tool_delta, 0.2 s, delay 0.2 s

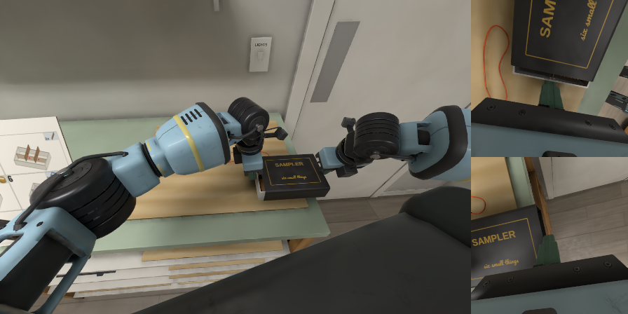R 268 422 335, -2 94 34, 100 0 8, 0. L 51 431 324, 12 99 1, 6 0 -100, 0. Base. Head -18 47. Camera 1379, 0 73 68, 100 0 0

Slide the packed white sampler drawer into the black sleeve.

R500500500500500500500 L504500501500500500500 B500500500 E499500
